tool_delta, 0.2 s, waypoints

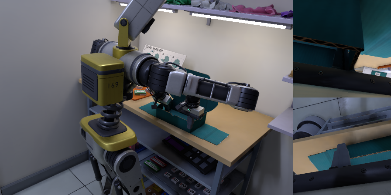R 262 598 1048, 7 99 8, -72 -1 69, 0. L 173 631 1310, 43 79 43, -71 0 70, 2. Base. Camera 660, 3 40 92, 100 -8 0

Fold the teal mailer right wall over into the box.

R486453505500504500500 L501500501500499500498 B500500500
